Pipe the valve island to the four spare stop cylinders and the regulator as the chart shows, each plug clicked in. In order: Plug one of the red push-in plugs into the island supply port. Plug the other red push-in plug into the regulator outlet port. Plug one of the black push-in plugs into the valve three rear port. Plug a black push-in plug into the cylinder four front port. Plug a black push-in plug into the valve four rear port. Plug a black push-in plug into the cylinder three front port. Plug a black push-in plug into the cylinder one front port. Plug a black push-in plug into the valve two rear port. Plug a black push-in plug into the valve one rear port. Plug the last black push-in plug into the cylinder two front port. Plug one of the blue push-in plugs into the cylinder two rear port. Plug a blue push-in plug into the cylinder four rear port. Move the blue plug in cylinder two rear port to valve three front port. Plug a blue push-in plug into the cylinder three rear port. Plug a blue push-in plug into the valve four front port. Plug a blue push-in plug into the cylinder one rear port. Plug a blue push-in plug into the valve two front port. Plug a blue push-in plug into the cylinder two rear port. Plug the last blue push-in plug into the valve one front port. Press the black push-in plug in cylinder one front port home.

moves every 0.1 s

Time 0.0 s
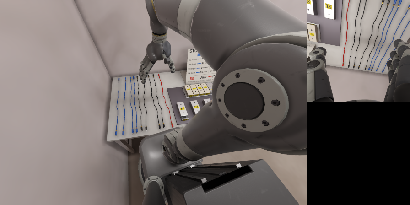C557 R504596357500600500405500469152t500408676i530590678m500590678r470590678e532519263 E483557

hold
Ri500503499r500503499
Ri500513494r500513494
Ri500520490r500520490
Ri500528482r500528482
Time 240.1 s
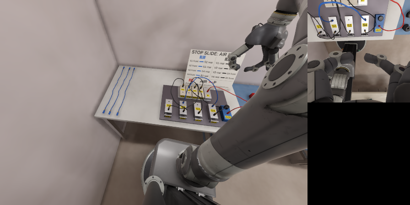C557 R599577343497599488598501482022t500476658i530625657m500522660r470623658e552521267 E513557

R489487499500482500500
R488486498500482500500
R489486498500482501500
R489487499501482501500
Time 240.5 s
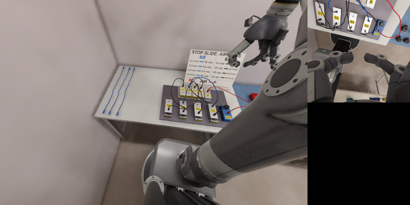C557 R594571342500599488600501510022t500476657i530625657m500522660r470623658e550520264 E513557

R489487499501482500500
R488487499500482500500
R488488500500482500500
R489489501501482501500
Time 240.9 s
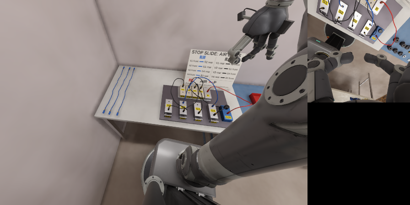C557 R589566342503599490593501537022t500476657i530625657m500522660r470623658e549519261 E513557

R489488500501482501500
R489488500500482500500
R489489501500482500500
R489489502501482501500
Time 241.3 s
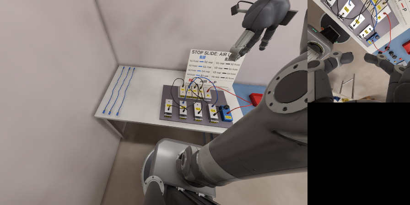C557 R584561343505600492579501562022t500476657i530625657m500522660r470623658e548519259 E513557

R490489501501482501500
R490490501501482501500
R489490502501482501500
R489490503501482501500
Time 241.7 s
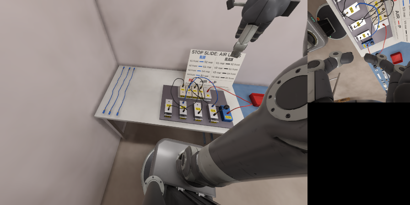C557 R580556343506600495558500581022t500476657i530625657m500522660r470623658e547519258 E513557

R489490503501482500500
R490491503501482500500
R490492502500482501500
R490493502500482501500
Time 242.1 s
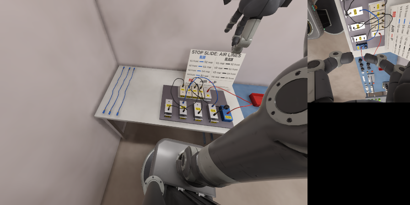C557 R575552345506600498533500594022t500476657i530625657m500522660r470623658e546519257 E513557

R491495503501482501500
R491497503501482501500
R491498502500482501500
R491500503500482501500
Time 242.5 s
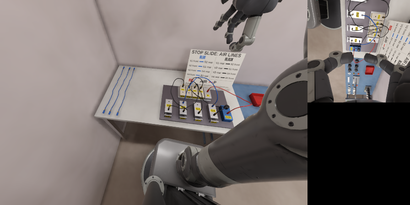C557 R571551346505600500506500600022t500476657i530625657m500522660r470623658e546519257 E513557

R492502502501482500500
R492504501501482500500
R493506501500482500500
R493508502500482500500
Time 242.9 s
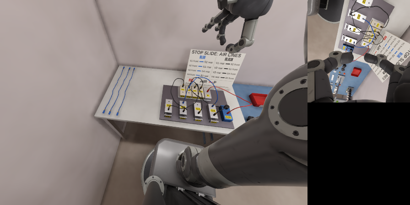C557 R568553347504600502477499597022t500476657i530625657m500522660r470623658e545519255 E513557

R493510502500482500500
R493511501501482500500
R494513501501482500500
R495515501501482500500
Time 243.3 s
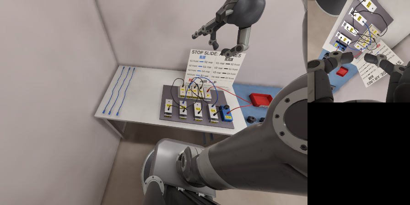C557 R565559347504600504451498587022t500476657i530625657m500522660r470623658e545519252 E513557

R495517501501482499500
R495518500501482499500
R495520500501481500500
R495522500501481500500
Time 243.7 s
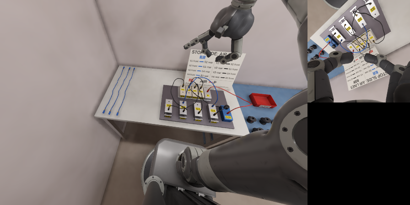C557 R563567348503600506428498569022t500476658i530625657m500522660r470623658e544518248 E513557

R496524500501482499500
R497526500502482499500
R497527500502482500500
R497529499502482500500
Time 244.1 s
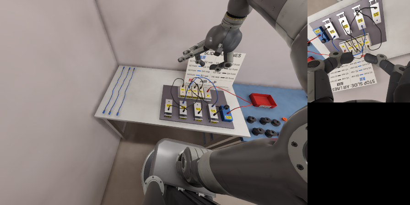C557 R561579348502600509412497547022t500476658i530625657m500522660r470623658e544519245 E513557

R497531499502482499500
R497531499502482499500
R498532499502482500500
R499528499502485500500
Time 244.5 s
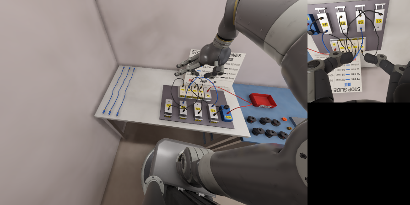C557 R560594347499599511402497521022t500476658i530625657m500522660r470623658e544519242 E513557

R500514500
R499503500
hold
R500500500500500500500
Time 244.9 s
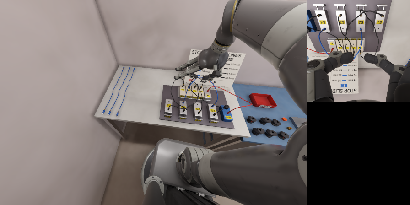C557 R560596347499599512402497517022t500476657i530625657m500522660r470623658e544519242 E513557

R500505500501497500500
R499519499501490500500
R498531499501484500500
R498536500502482500500
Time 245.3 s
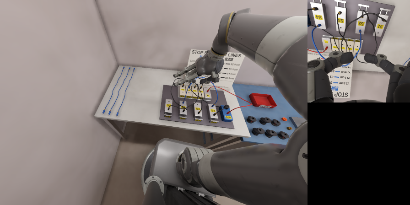C557 R559605347497599513400497500022t500476657i530625657m500522660r470623658e544519242 E513557

R498537500502481501500
R498539500502481501500
R498542501503482501500
R497546501503483501500
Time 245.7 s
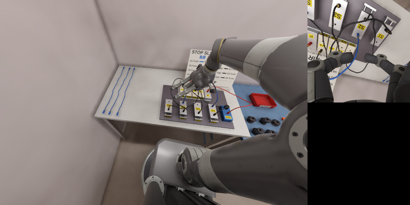C557 R558623348491599514404496472022t500476657i530625657m500522660r470623658e545519247 E513557

R498549502502487500500
R499552503501493500500
R498550504501497500500
R498544503
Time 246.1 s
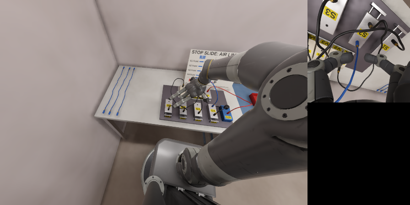C557 R557645349490598514408496462022t500476658i530625657m500522660r470623658e546519259 E513557

R499536503
R500526502
R500517501
R500508500
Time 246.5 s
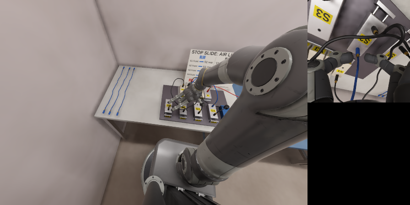C557 R557656350490598515408496462022t500476658i530625657m500522660r470623658e546521269 E513557

hold
hold
R498504503
R497510506
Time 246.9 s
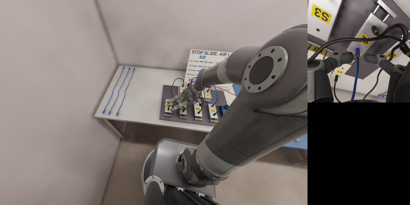C557 R556657351490598515408496462022t500476657i530625657m500522660r470623658e546521270 E513557

R497514508
R497514508500500501500
R498511505
R499507503
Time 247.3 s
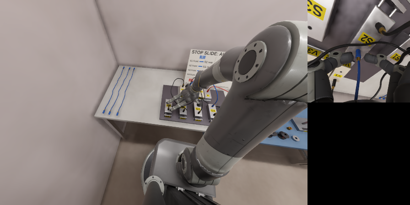C557 R555663353489598514408495462022t500476658i530625657m500522660r470623658e547523277 E513557

R499503501
hold
hold
Rt500505500m500496500
Rt500506500m500495500
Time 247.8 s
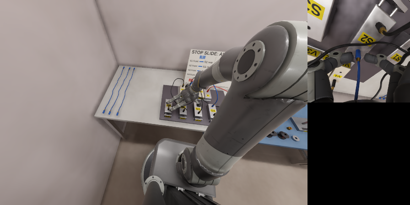C557 R555663353489598515408495462022t500477658i530625657m500522660r470623658e547523278 E513557

hold
Rt500504500m500495500
Rt500498500m500495500
R499500500m500495500
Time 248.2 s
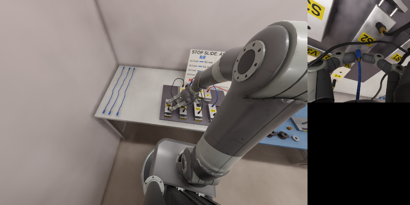C557 R555663353489598515408495462011t500482658i530625657m500516660r470623658e547523278 E513557

Rt500499500m500499500
Rt500507497i500497502m500490495r500499500
Rt500514493i500494505m500481488r500496503
Rt500519490i500493506m500474482r500492506
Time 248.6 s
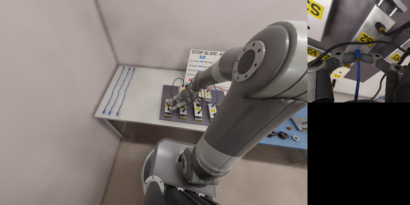C557 R555663353489598515408495462007t500482657i530622659m500513659r470619662e547523278 E513557

Rt500518490i500492506m500474482r500493506
Ri500492506r500495504
Ri500492506r500497502
R500498500i500492505
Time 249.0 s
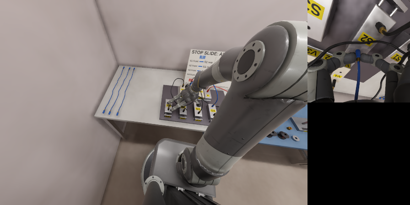C557 R555663353489598515408495462006t500483657i530614666m500512659r470611668e547523278 E513557

R500496500t500518489i500492505
R500494500i500492505m500473482r500498501
R500491500i500492505r500497502
R500489500t500518489i500492505r500496502
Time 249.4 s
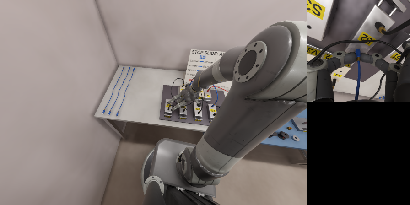C557 R555662353489598515408495462006t500483658i530605671m500512660r470607670e547523276 E513557

R500486500t500519488i500492504m500472480r500496502
R500485500
R500485500i500496502m500472481r500496502
R500490500i500496502r500495502
